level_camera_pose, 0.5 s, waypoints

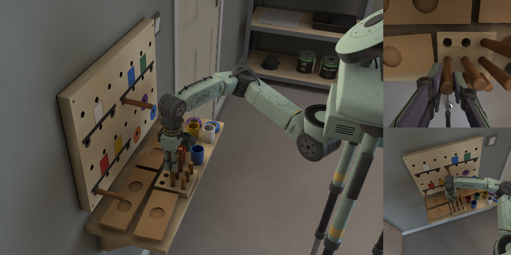R -50 967 1071, -1 100 0, 31 0 95, 17. Base. Camera 1100, 1 60 80, 100 -2 0
R487742518499600500531500595017 B500500500

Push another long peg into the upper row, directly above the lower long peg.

R484724512477597508532500595000 B499500500
